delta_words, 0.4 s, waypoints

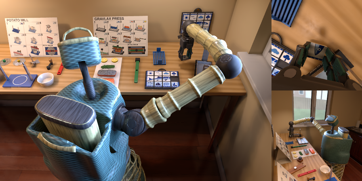R 316 913 1242, 1 100 1, 97 -1 26, 49. Base. Camera 997, -3 71 70, 100 4 0

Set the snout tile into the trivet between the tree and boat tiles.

R left 37 near 75 tipnear 1 ccw 30 close 10 B500500500
